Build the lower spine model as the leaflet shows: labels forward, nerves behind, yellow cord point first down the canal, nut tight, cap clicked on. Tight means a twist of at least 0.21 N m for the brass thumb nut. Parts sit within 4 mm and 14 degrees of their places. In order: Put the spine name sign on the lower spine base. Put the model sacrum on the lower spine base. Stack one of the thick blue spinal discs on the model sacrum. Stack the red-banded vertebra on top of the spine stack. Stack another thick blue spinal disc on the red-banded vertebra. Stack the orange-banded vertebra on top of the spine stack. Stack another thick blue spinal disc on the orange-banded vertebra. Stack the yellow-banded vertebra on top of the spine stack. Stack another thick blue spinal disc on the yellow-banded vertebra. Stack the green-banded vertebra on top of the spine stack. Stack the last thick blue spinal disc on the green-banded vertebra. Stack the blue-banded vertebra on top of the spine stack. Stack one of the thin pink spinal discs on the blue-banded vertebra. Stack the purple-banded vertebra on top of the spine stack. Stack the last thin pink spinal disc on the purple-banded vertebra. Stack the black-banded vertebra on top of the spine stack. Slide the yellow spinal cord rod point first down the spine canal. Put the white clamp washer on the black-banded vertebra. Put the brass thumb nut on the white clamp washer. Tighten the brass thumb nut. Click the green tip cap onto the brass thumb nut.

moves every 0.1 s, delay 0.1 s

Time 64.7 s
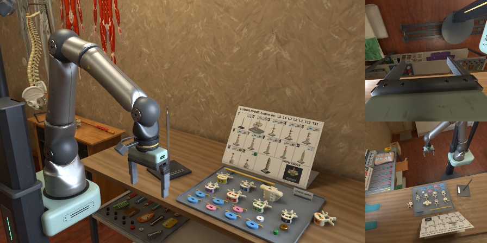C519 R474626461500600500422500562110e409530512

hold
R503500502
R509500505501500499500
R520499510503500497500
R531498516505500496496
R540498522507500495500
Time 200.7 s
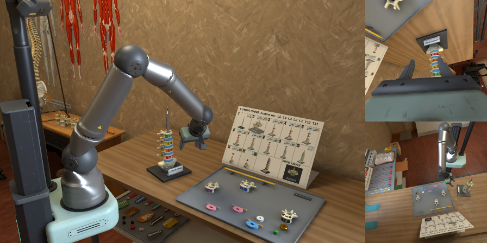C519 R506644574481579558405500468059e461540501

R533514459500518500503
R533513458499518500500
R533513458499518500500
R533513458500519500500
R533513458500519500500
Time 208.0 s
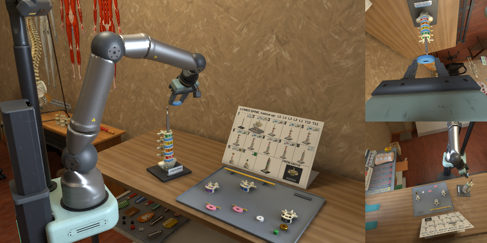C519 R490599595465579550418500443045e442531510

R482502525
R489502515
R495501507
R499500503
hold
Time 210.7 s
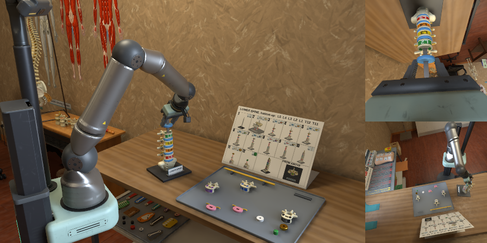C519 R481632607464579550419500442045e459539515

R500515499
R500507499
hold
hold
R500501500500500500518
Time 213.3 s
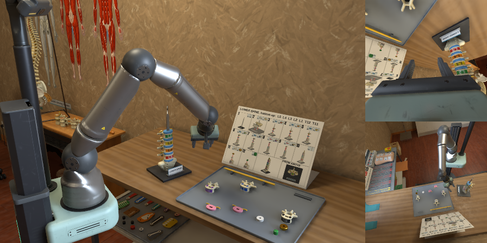C519 R523646582498579562400500498060e468544503

R534514487500518500500
R533515487500519500500
R533515487500519499500
R533514486500518499500
R533514486500518500500
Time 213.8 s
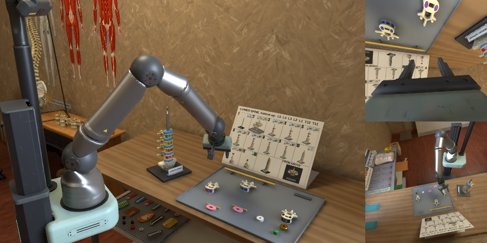C519 R539654575518579559404499529060e473548502

R533515486499518500500
R532514487499518500497
R532514486500518499500
R531513486500518499500
R524511489500514500500
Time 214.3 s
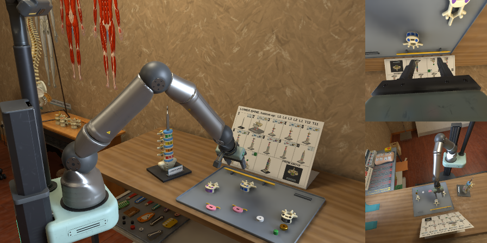C519 R559663566538579548422500563057e480555506

R516507493500509500500
R508503496
hold
hold
hold
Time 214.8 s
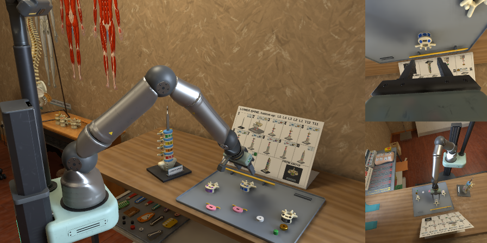C519 R565665564543579544430499571057e482557507

R500500500500501500500
hold
hold
R500506500
R500513500500500499500
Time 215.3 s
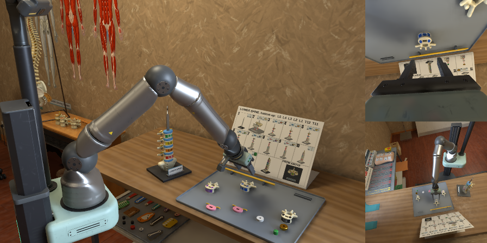C519 R565665564544579543430500572057e482557508

R500522500
R500528500500501500500
R500532500
R500531500
R500523500
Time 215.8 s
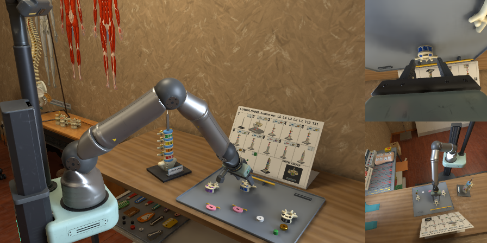C519 R565679564544579543431500572057e489566502

R500515500
hold
R500502500
hold
hold
R500500500500500500478
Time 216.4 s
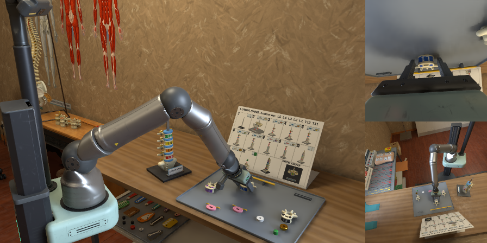C519 R565685564544579543431500572057e493572499

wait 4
R500500500500500500492
hold
hold
R500494500
R500486500
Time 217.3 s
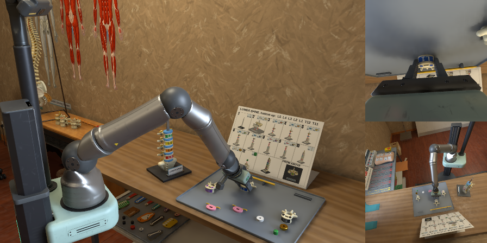C519 R565685564544579543431500572040e493572499

R498475500
R496467502500498500500
R490462506500493500500
R484461509500489500500
R478463513500486500500e475474508
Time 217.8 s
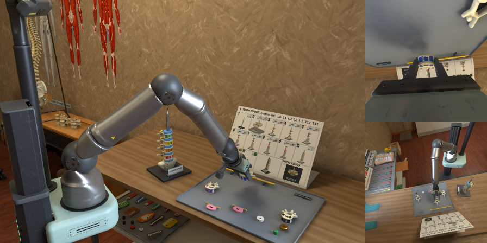C519 R563671565543579545427500569040e485560503

R474466515500483500500e477477507
R472467516500482500500e479480502
R472468515500482500500e480483500
R472468515500482501500e481485500
R472468516500482501500
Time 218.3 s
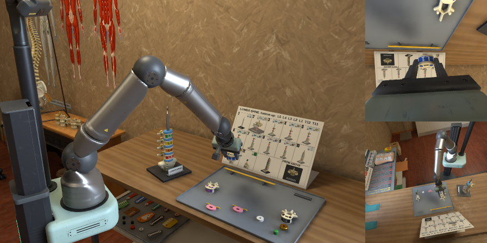C519 R549651573527578556410501543040e472548505

R472468515500482500500
R472468515500481500500
R472468514500482500500
R472468514500482500500
R472468514500482500500
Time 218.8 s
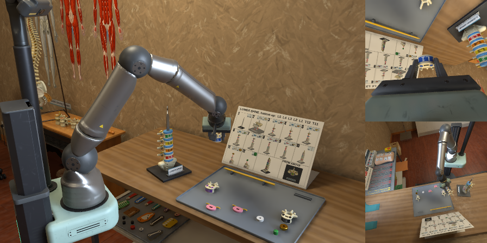C519 R532632582505579561400501507040e460540506

R472468514500482501500
R472467514500482501500
R472468514500482500500
R472468514501482500500
R471468514501482501500
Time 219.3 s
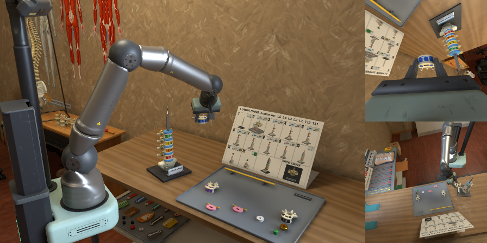C519 R517615589486579559403500476040e455537508

R469469515500482501500
R465471517500483500500
R460477520500486500500
R457484522500490500500
R458493523500494501500
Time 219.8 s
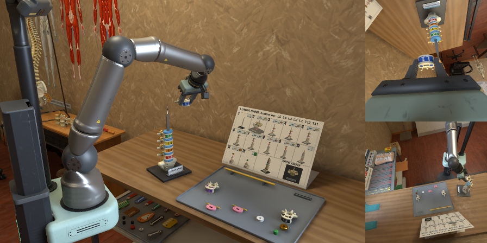C519 R496599599467579551416500445040e447533512

R463499520
R473502515500499500500
R484501509
R493501504
hold
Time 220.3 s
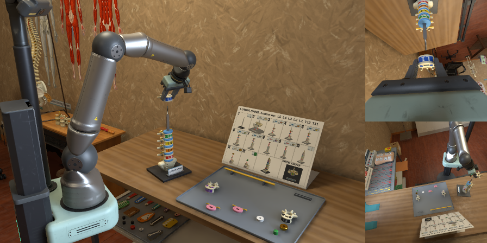C519 R482598607464579550419500442040e442532514

hold
hold
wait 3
R500505500
R500510500
R501512500
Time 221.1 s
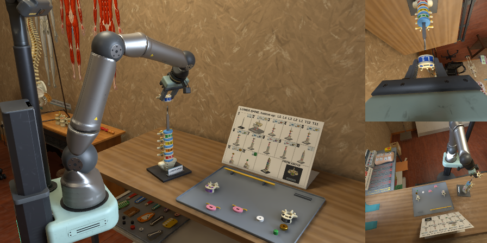C519 R481599608464579550419500442040e442532514

R500512500
R500510500
R500506500
R500503500
R500501500
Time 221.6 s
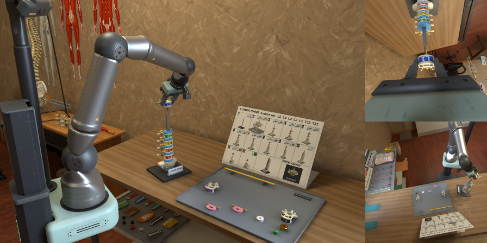C519 R481605608464579550419500442040e444532514

hold
hold
R500505500
R500511500
R500521500
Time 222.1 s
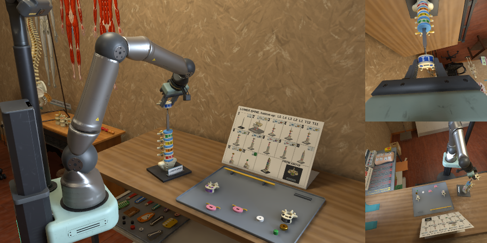C519 R481607608464579550419500442040e444532514

R500530500
R500536500
R500538500
R500535500500501500500
R500530500
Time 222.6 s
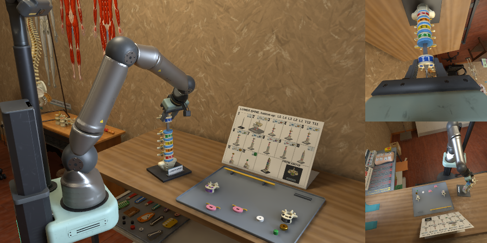C519 R481624608464579550419500442040e452536515

R500522499
R500514500
R500506500
hold
hold
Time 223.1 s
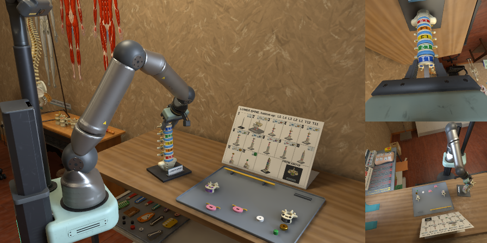C519 R481633608464579550418500442040e457538516

R500501500500500500517
hold
R500500500
hold
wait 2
R504498495
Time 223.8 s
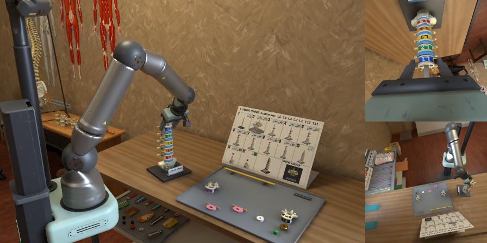C519 R481633608465579550418500442057e457538516

R508497488
R515495479
R521494471
R524498465497504498500
R524504464494509496500
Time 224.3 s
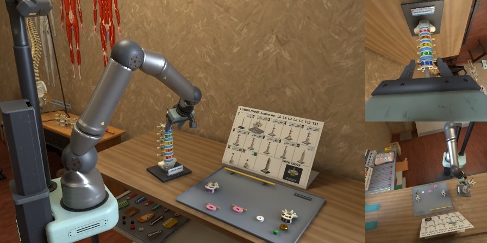C519 R489631597465579550418500443057e456538512

R520510468491511495500
R517514472490513495500
R515516473490514495500
R515516472490515496500
R515517471491515497500
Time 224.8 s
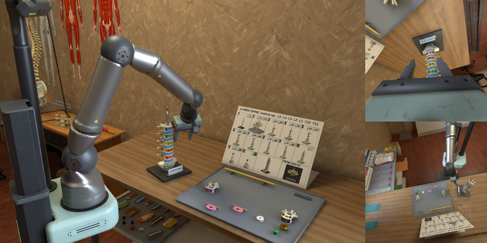C519 R499638580484589542407500464057e449534510

R516518470492516497500
R516518468493517498500
R517518468495518500500
R517518468498518500500
R517519468500518500500
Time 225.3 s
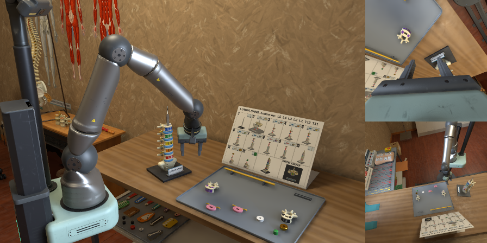C519 R508647563498594534400500496057e448534510

R516518469502517500500
R516518470504517499500
R516517471506517498500
R516516472507516498500
R516514474508515497500
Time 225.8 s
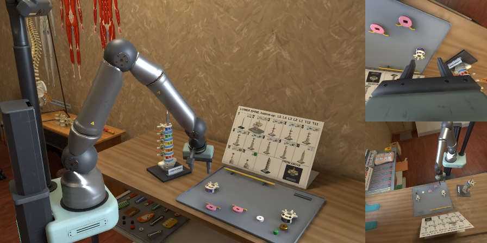C519 R517657546512591539404500529057e453536503

R515514476510515496500
R515514476511514495500
R514512477510513494500
R511509481508511495500
R508506487505508496500
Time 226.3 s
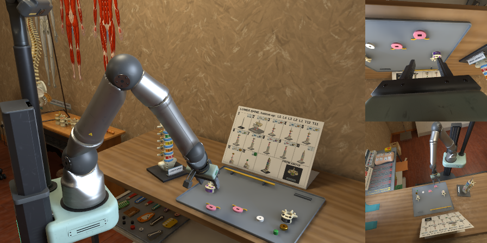C519 R525665533531581549415500553057e459544479

R505503494503504498500
hold
hold
hold
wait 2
R500506500
